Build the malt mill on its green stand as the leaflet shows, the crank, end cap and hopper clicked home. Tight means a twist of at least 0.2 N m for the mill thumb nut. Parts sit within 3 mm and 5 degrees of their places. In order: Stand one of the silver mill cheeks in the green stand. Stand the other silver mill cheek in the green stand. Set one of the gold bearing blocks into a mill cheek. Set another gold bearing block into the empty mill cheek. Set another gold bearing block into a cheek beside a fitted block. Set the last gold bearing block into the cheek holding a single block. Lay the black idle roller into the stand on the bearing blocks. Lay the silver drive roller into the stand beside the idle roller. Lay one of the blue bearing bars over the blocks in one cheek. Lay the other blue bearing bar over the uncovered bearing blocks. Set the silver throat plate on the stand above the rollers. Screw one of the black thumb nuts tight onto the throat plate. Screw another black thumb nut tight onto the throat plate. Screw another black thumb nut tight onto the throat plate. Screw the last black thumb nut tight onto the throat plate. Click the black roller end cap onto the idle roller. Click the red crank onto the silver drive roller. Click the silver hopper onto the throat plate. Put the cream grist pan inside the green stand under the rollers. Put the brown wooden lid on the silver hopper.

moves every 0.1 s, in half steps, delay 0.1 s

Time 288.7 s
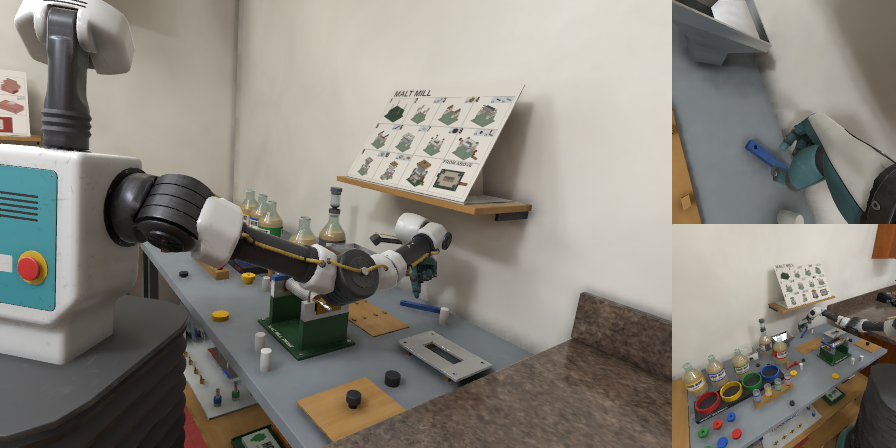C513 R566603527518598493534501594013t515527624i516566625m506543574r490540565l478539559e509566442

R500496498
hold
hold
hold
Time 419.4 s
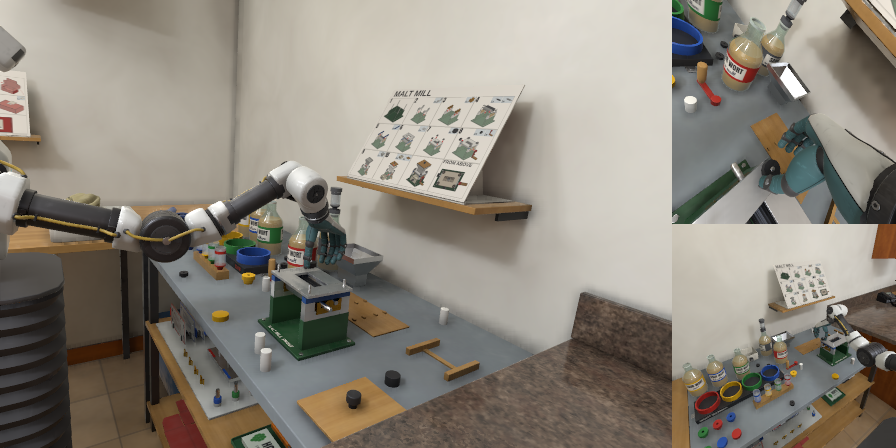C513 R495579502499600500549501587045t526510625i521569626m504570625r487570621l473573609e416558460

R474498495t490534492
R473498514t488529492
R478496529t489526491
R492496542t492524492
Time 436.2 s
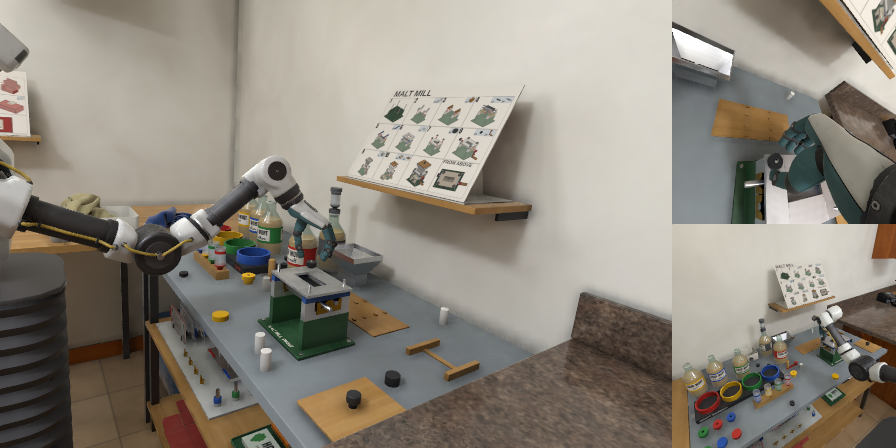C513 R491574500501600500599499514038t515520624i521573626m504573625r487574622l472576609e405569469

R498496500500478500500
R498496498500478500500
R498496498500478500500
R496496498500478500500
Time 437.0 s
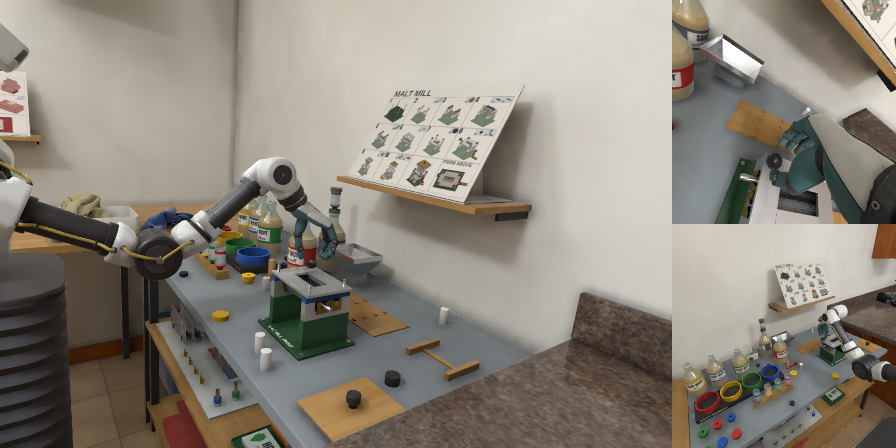C513 R491574499500600500590500543038t515520624i521573626m504573625r487574622l472576609e408570465

R496496500500478500500
R496496500500478500500
R498496500500478500500
R498496500500478500500
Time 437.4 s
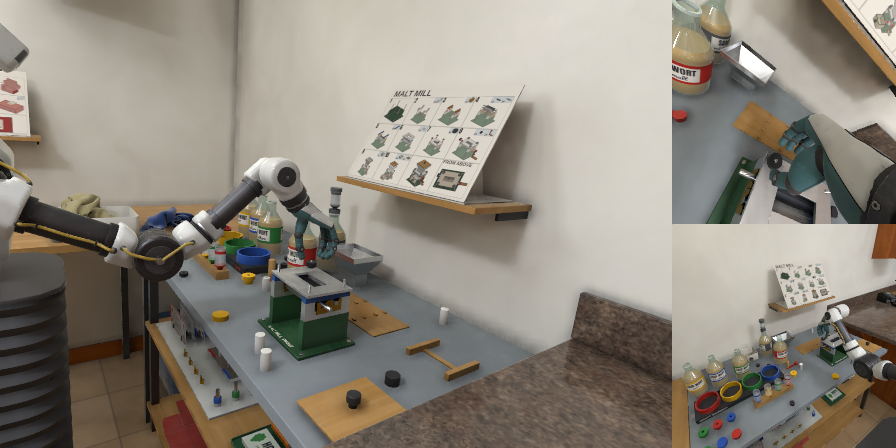C513 R491574499500600500583500556038t515520624i521573626m504573625r487574622l472576609e410569462

R496496500502478500500
R496496498502478500500
R496496498500478500500
R498496500500478500500
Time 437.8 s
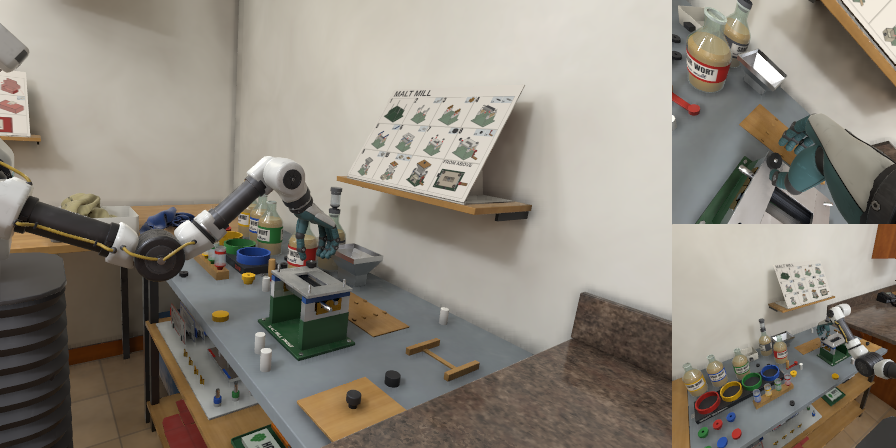C513 R491574499500600500575500567038t515520624i521573626m504573625r487574622l472576609e411569460

R498494500500478500500
R498494500500478500500
R496496500500478500500
R496498500500478500500
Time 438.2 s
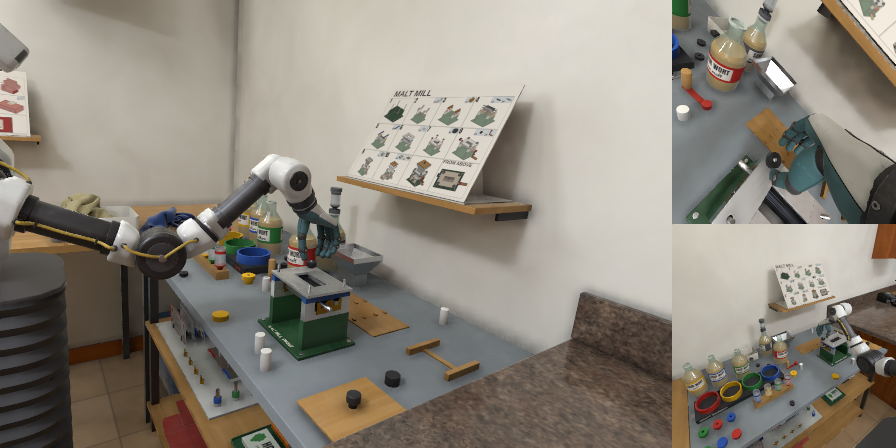C513 R491573499500600500562500578038t515520624i521573626m504573625r487574622l472576609e413566458

R496496500500480500500
R496494500500480500500
R496496500500484500500
R496496500500490500500
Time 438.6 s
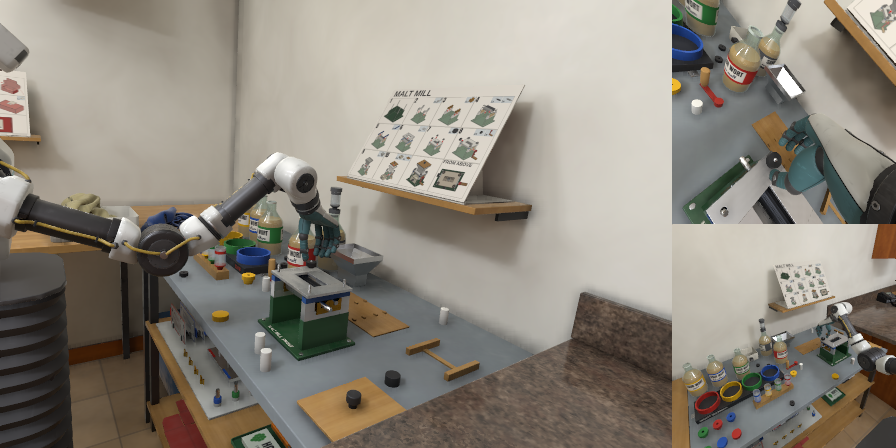C513 R491574499500600500551500586038t515520624i521573626m504573625r487574622l472576609e415564457

hold
hold
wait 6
R496508500
R496518500500502498500
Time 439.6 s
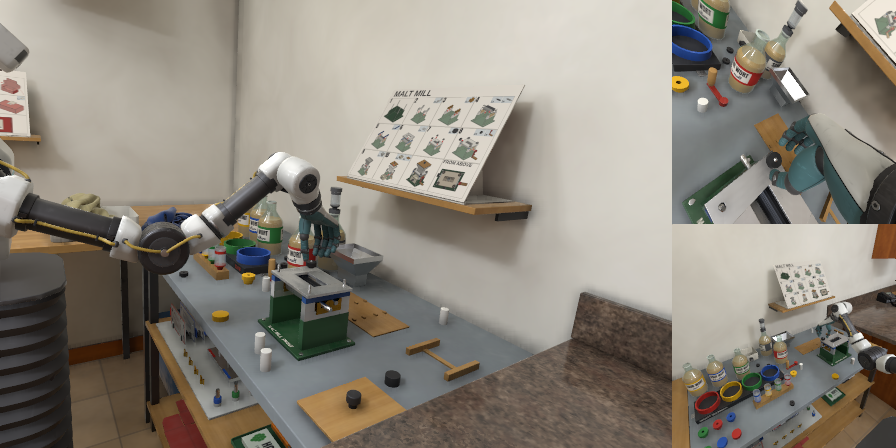C513 R491574499500600500548500588038t515520624i521573626m504573625r487574622l472576609e415563457

R496526498
R496524500
R496514500
hold
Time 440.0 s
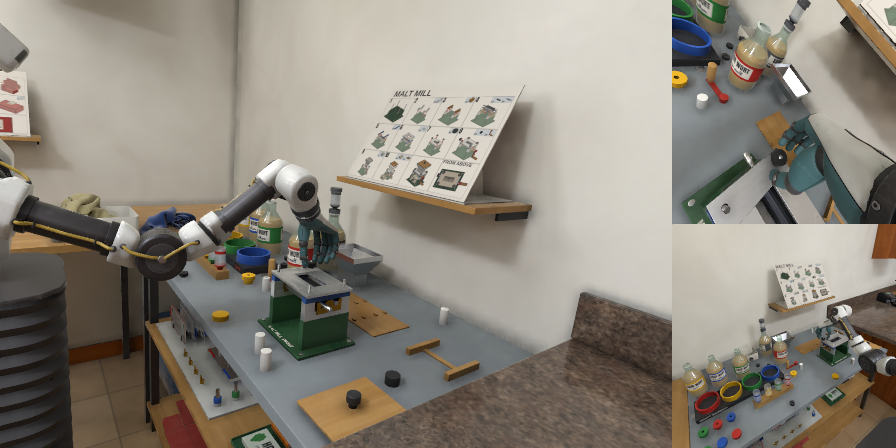C513 R490579499500600500549500587038t515520624i521573626m504573625r487574622l472576609e414567456

hold
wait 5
R498496502502502500500t500506500i500495500m500495500r500495500l500494500
hold
R496498500500504500500i500494500m500495500r500495500l501494500
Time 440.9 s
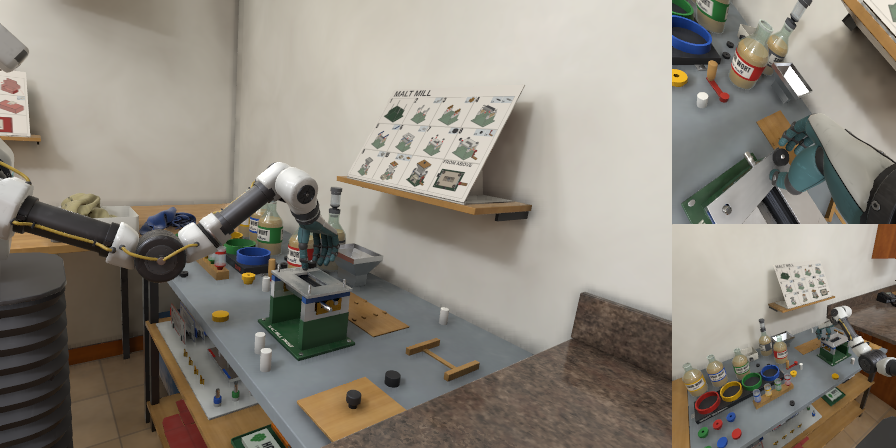C513 R491579499500600500549500587033t515522625i521571626m504571625r487572622l472573609e414567456

R496498500500506500500t500505500i500494500m500495500r500495500l501494500
R496498500500516500500t500504500i500494500m500495500r500495500
R498498502500526498500t501505500i500494500m500495500r500495500l500495500
R496498502500536498500t501500500i500499500m500495500r500495500l500496500
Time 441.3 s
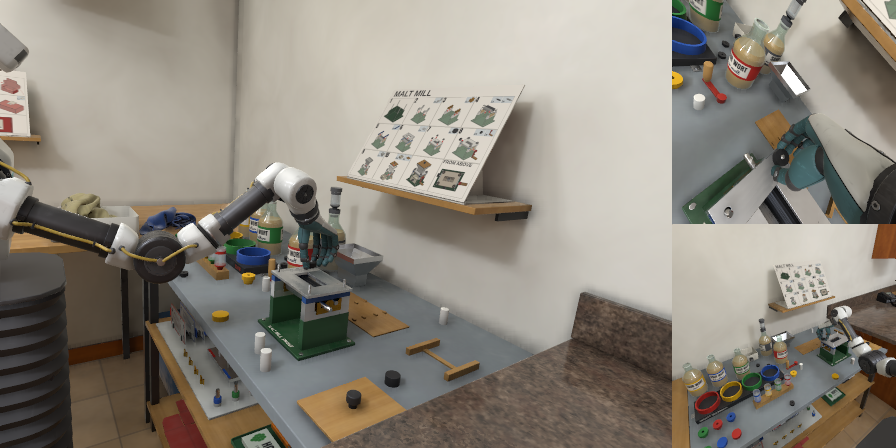C513 R490579499500600500556500583023t514527625i521565626m504564625r487565622l473566609e412569457

R496498500500538500500m500495500r500495500l500496500
R498498500500542500500t502510498i500494498m500498499r500494500l500495500
R498498500500542500500t503526491i499485495m500493496r500495500
R498498498500542500500t505540482i499478491m500489494
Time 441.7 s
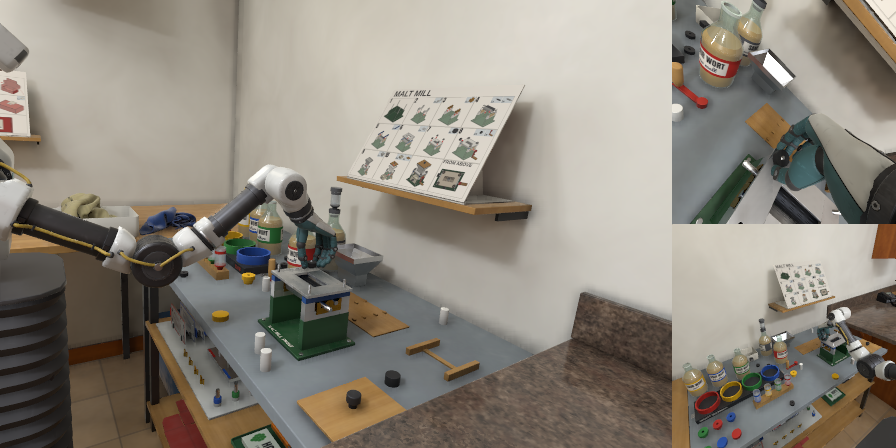C513 R491579499500600500573500569021t515527625i521563626m504563626r487560622l473562609e410572459

R498498498500542500500t507543478i499476490m501487494
R500496500498542498500t508541479l500499500
R500496502498540498500i495477490m501487494
R500496504500540498500t509539480i490483492m500485494
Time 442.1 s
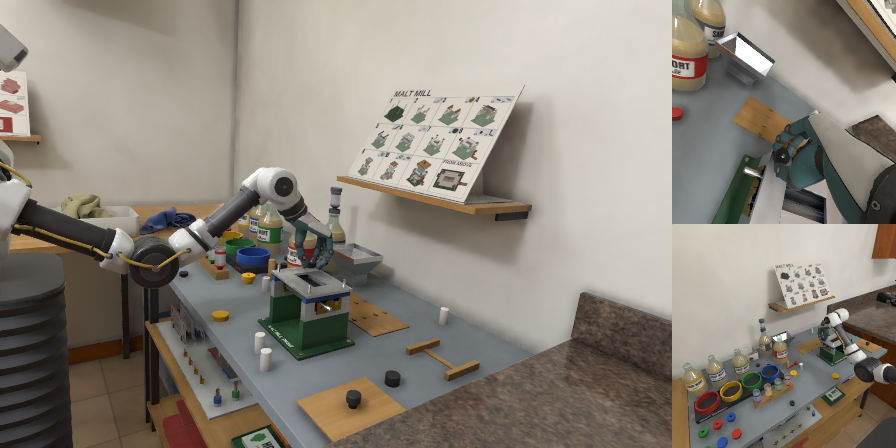C513 R490579499500600500589500545012t513532623i530556624m505563625r487557622l473559609e407573463

R500496502500540500500
R502496500500542500500t513540479i490483491
R502496498500542500500
R502496498500542500500t518540479m501484493
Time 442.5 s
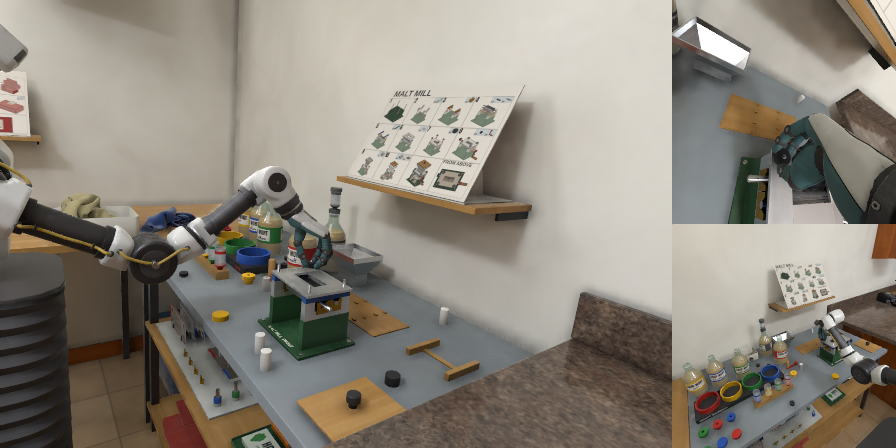C513 R490579499500600500599500516011t507533623i529553623m504563625r487557622l473558609e404573469

R502496498498542500500
R502496498498542500500t521540478i491484491
R500496498500542500500
R498496500500498500500t524540478i492483491m499481492
